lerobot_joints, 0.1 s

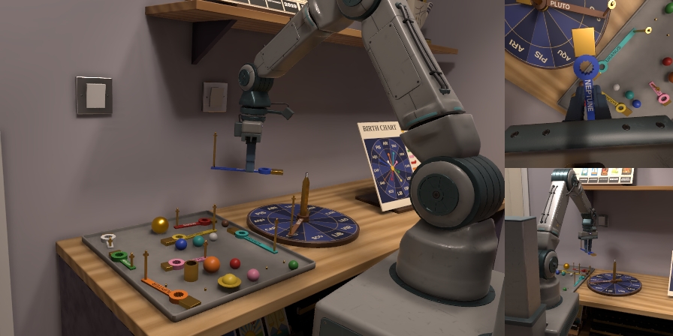R joints 10 28 1 96 0 55 -48, 577 -84 183, 0 0 -100, -62 78 0, 12. Torso joints 507. Base. Camera -127 722 423, 64 -74 -22, -75 -66 6
{"j1.pos": 9.9, "j2.pos": 28.4, "j3.pos": 0.8, "j4.pos": 96.2, "j5.pos": -0.3, "j6.pos": 55.4, "j7.pos": -47.7, "grip.pos": 11, "t1.pos": 506.8, "forward.pos": 0.0, "left.pos": 0.0, "turn_left.pos": 0.0}

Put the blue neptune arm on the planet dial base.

{"j1.pos": 18.1, "j2.pos": 27.5, "j3.pos": 2.2, "j4.pos": 96.7, "j5.pos": -1.0, "j6.pos": 55.8, "j7.pos": -63.6, "grip.pos": 0, "t1.pos": 506.9, "forward.pos": 0.0, "left.pos": 0.0, "turn_left.pos": 0.0}
